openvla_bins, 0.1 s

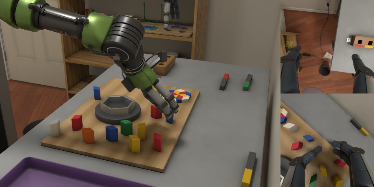R 65 40 858, 57 73 38, 41 15 -90, 26, tips 0 -22 146, 12 21 147, -12 21 147. L 130 -306 1438, 9 88 47, -34 47 -81, 126, tips 0 75 145, 12 -74 147, -12 -74 147. Camera 491, 0 -90 -43

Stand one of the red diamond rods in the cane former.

127 123 131 128 126 127 53 128 128 128 128 128 128 128 128 128 128 128 128 128 128 128 255 128 128 128 128 128 128 128 128 128
